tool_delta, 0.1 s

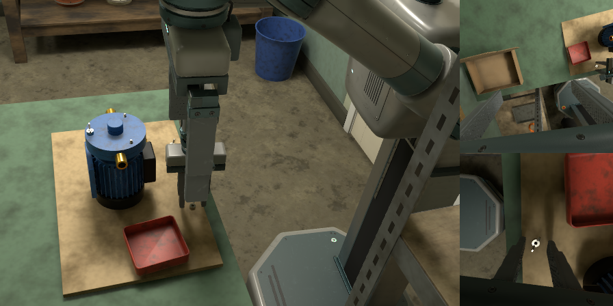R -3 902 830, 0 100 0, -99 0 -16, 40. L -12 388 439, 0 100 0, -20 0 98, 128. Camera 1761, 6 66 74, 100 -9 0

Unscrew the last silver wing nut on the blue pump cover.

R500501448500500513500 L500500500500500500500
